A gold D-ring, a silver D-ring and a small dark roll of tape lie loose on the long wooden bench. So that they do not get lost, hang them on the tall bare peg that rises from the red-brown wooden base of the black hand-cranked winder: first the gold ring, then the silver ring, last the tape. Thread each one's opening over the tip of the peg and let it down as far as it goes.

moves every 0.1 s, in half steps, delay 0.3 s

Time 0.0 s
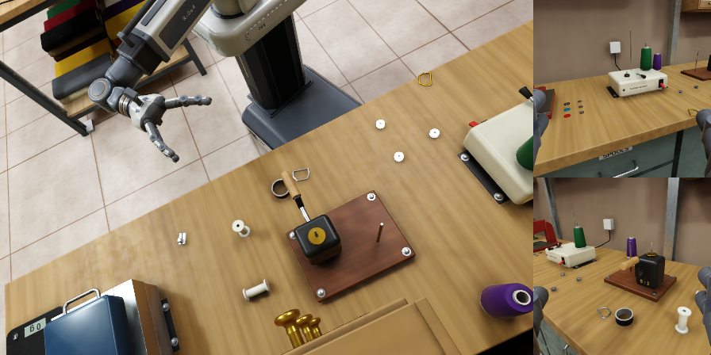C562 R423642353589507455455499411126t500425646i512574647m488574647e384635400 L616642480505507400401509496126t500575645i512426647m488426647e589635537

R500498500 L500498500
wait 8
Rt500501500i500499500m500499500
R506498499499498506500t500509500i500491500m500491500
R512496498499496513500t500512500i500488500m500488500
R522494496499494523500t500511500i500489500m500489500
R527494494498492531500t500508499i500490499m500490499
R533492493497490535500t500507500i500489500m500489500
R535492493497488535500t500506500i500489500m500489500
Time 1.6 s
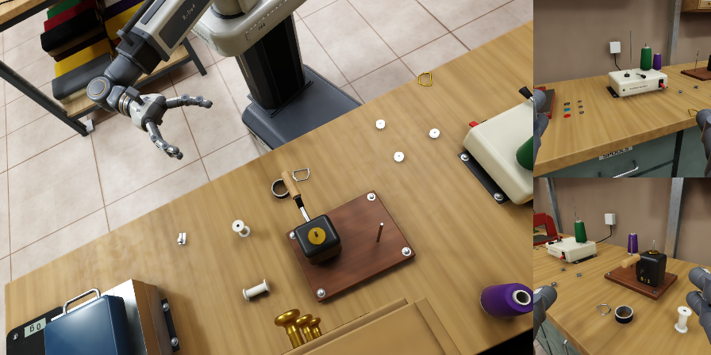C562 R424642353589512456456496410112t500435646i512564647m488564647e384633399 L616642480505507400401509496126t500575645i512426647m488426647e589635537

R538494494497488533500t500506500i500488500m500488500
R538494496497488533500t500507500i500489497m500489497
R538494496497490533500t500508500i500489493m500489493
R540494498497488535500t500508500i500488487m500488487
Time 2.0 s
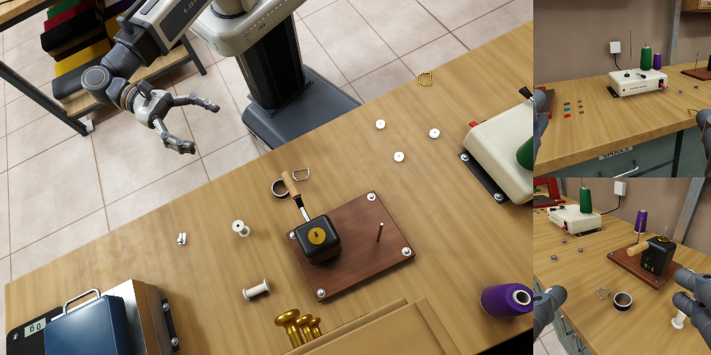C562 R432642351586535463467484407089t500444646i512550647m488550647e392621395 L616642480505507400401509496126t500575645i512426647m488426647e589635537

R543496499497488533500t500508497i500488486m500488486
R543496499497486533500t500509494i500490490m500490490
R545496501497486533500t500509490i500497495m500497495
R547496502495486534500t500511488i500498499m500498499
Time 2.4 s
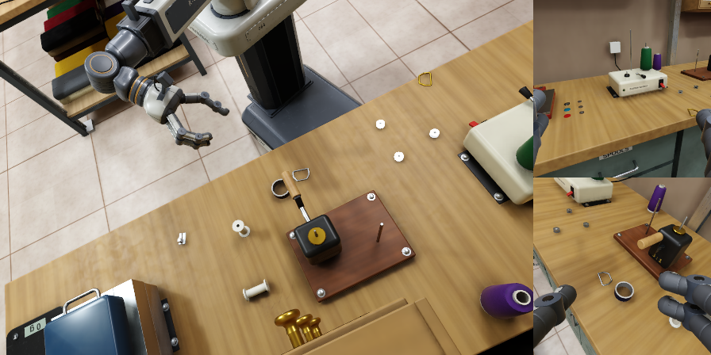C562 R440641351578555469480475405064t500453645i512534635m488534635e403611392 L616642480505507400401509496126t500575645i512426647m488426647e589635537

R552498504494484532500t500511489
R554498505496484531500t500508499i500496499m500496499
R557500509496482531500t500496504i500499500m500499500
R560500512494482532500t500498500
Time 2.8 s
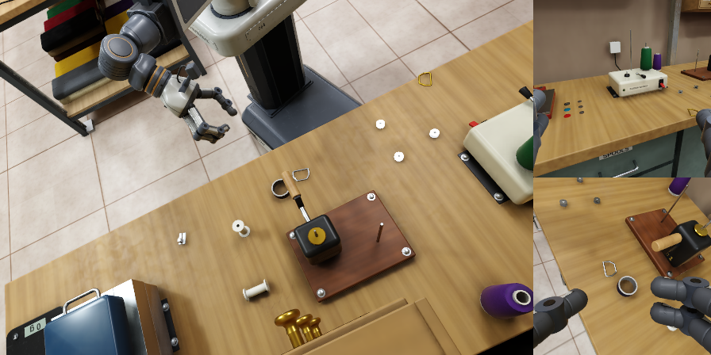C562 R449642351566571475497469405046t500466633i512529631m488529631e416604390 L616642480505507400401509496126t500575645i512426647m488426647e589635537

R564502515494480530500t500500495
R569504518496478527500t500504494
R574506521497476525500t500501499i500499500m500499500
R579506526495474524500t500505499i500495498m500495498
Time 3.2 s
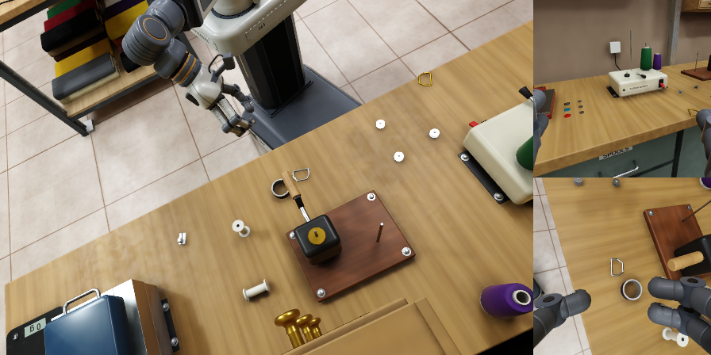C562 R461642353551584480516467407044t500467632i512528630m488528630e432599389 L616642480505507400401509496126t500575645i512426647m488426647e589635537

R584508532494472522500t500502500i500501500m500501500
R587510535496470521500t500501499
R587512537498470521500i500503501m500503501
R590514539498468519500
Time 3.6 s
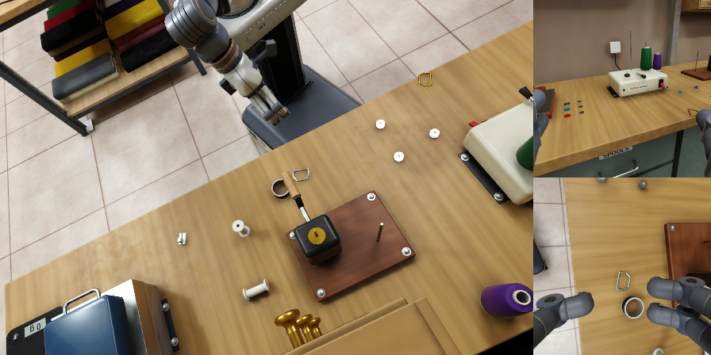C562 R477644359539591485538469413038t500471630i512526630m488526630e450597391 L616642480505507400401509496126t500575645i512426647m488426647e589635537

R592516540498468519500
R592518542496468519500
R595520544497470517500
R597524545497470515500
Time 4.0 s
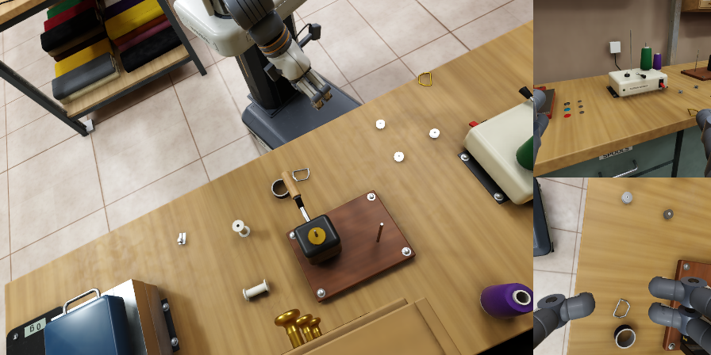C562 R495648367528596490561475425041t500470629i512528630m488528630e469597394 L616642480505507400401509496126t500575645i512426647m488426647e589635537

R597530545499470515500
R596532548499468515500
R594534548500470512500
R592536550500470510500
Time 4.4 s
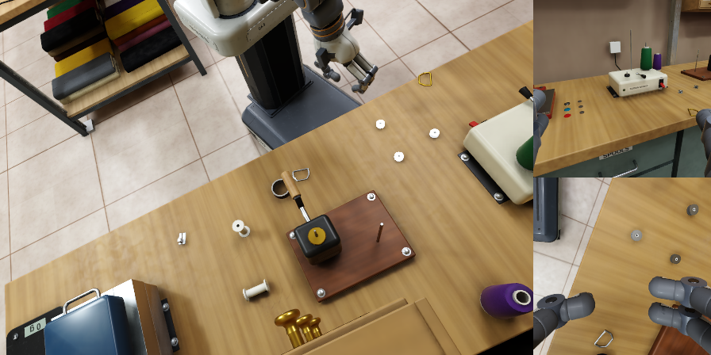C562 R512652375519598493576481438041t500470629i512528630m488528630e485599398 L617642480505507400401509496126t500575645i512426647m488426647e589635537

R590542551500472508500
R588544549500472508500
R588548549502474508500
R585552548504474507500
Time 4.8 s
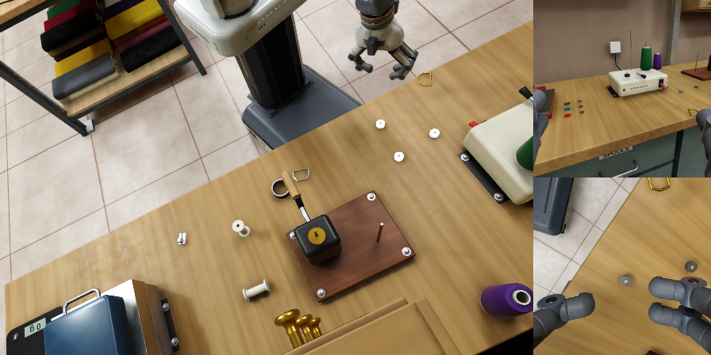C562 R534661386510599496590489459041t500470629i512528630m488528630e510605404 L617642480505507400401509496126t500575645i512426647m488426647e589635537

R579558545504474507500
R570562541501476506500
R554562532501482506500
R537558521503488504500
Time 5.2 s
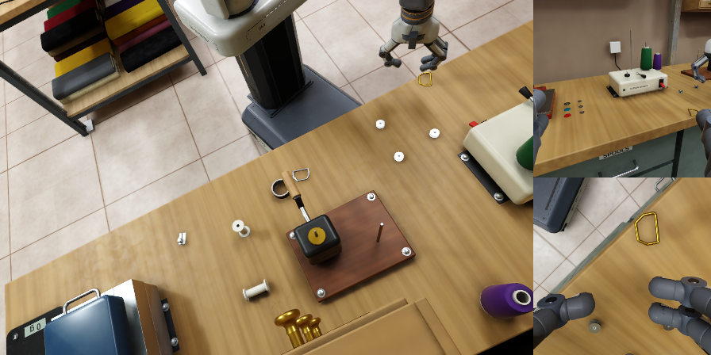C562 R550671395505600498596495474041t500470629i512528630m488528630e524611409 L617642480505507400401509496126t500575645i512426647m488426647e589635537

R519544510502494502500
R505530505500496502500
R498512502500498500500
hold
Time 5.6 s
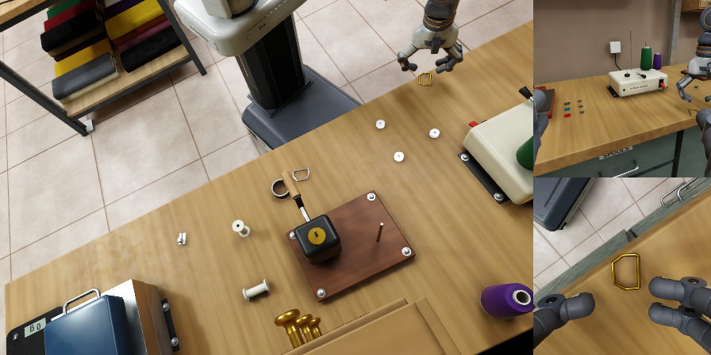C562 R560684400500600500599500486041t500470629i512528630m488528630e538623412 L617642480505507400401509496126t500575645i512426647m488426647e589635537

hold
hold
hold
hold
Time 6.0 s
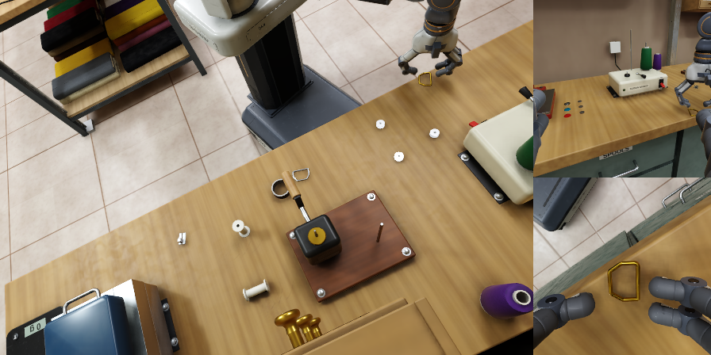C562 R560686401500600500599500487041t500470629i512528630m488528630e538625413 L617642480505507400401509496126t500575645i512426647m488426647e589635537

R498496498
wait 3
R498500500
R498502500
R500506500
R502508500
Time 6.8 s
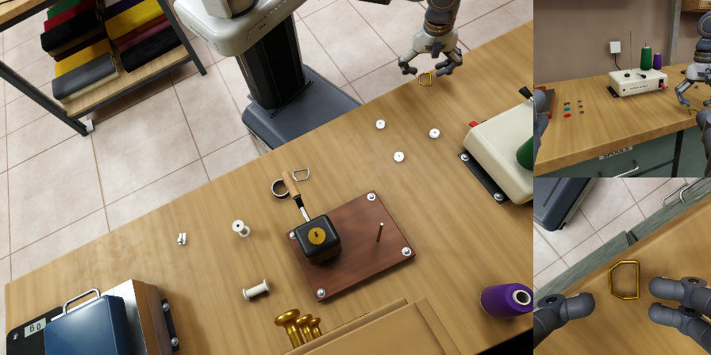C562 R560686401500600500599500487041t500470629i512528630m488528630e538625412 L617642480505507400401509496126t500575645i512426647m488426647e589635537

R502510500500502500500
R502508500
R500508500
R500508500
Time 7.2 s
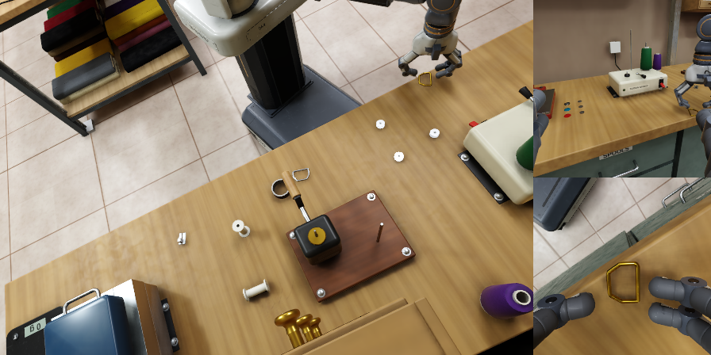C562 R561688400500600500599500486041t500470629i512528630m488528630e539626412 L617642480505507400401509496126t500575645i512426647m488426647e589635537

R500508500
R500508500
R498510500
R498510500
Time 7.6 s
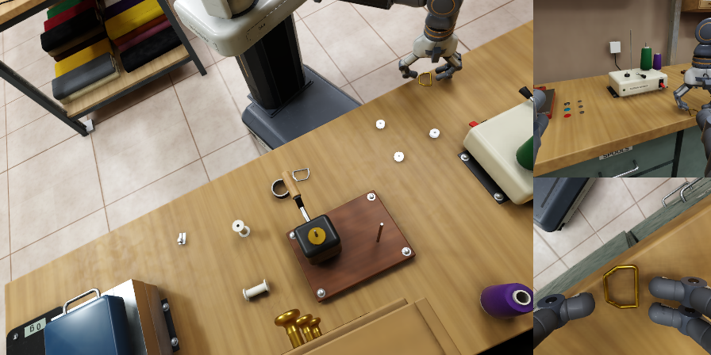C562 R561690400500600500599500486041t500470629i512528630m488528630e539628412 L617642480505507400401509496126t500575645i512426647m488426647e589635537

R498508500
R500508500
R498508500
R498510500
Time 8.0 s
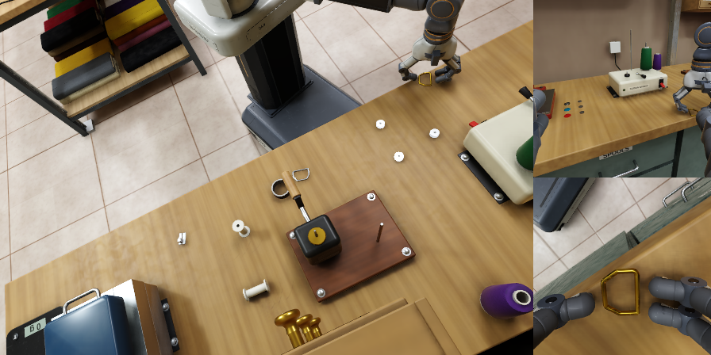C562 R561693400500600500599500486041t500470629i512528630m488528630e539630412 L617642480505507400401509496126t500575645i512426647m488426647e589635537

R498498500
hold
hold
hold
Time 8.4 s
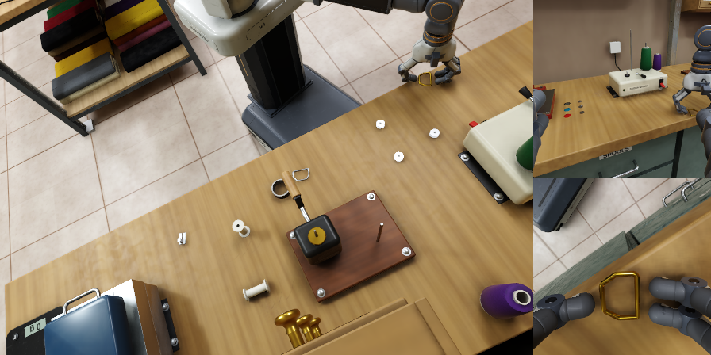C562 R561694400500600500599500486041t500470629i512528630m488528630e539631412 L617642480505507400401509496126t500575645i512426647m488426647e589635537

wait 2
Rt500506500i500496500m500496500
Rt500507500i500495500m500495500
R498500500
R498502500i500495500m500495500
R498504500i500495500m500495500
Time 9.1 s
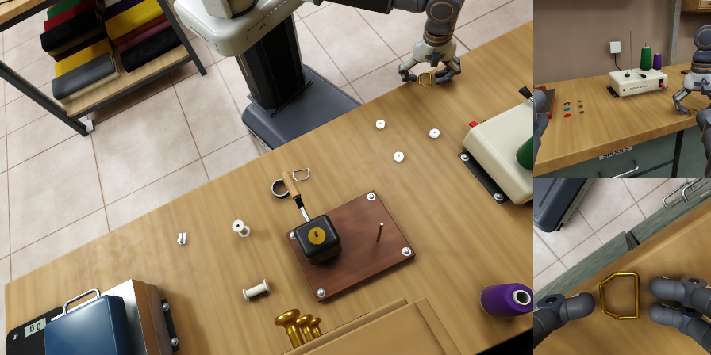C562 R561694400500600500599500486038t500472629i512527630m488527630e539631412 L617642480505507400401509496126t500575645i512426647m488426647e589635537

hold
R498506500t500497500i500500501m500500501
Rt500500499i500499500m500499500
R498504500
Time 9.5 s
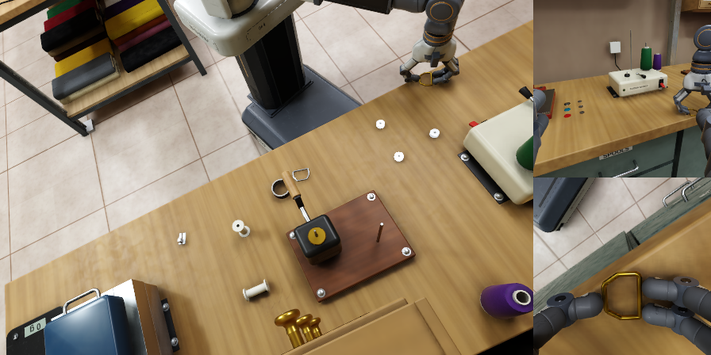C562 R561694401500600500599500486028t500476629i512521630m488521630e539631412 L617642480505507400401509496126t500575645i512426647m488426647e589635537

R498502500t500503500i500498500m500498500
hold
Rt500503500
Ri500498500m500498500
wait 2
R498494498
R499488496500502500500
R500478490498510500500
R503470483496518499500t500503499i500497499m500497499
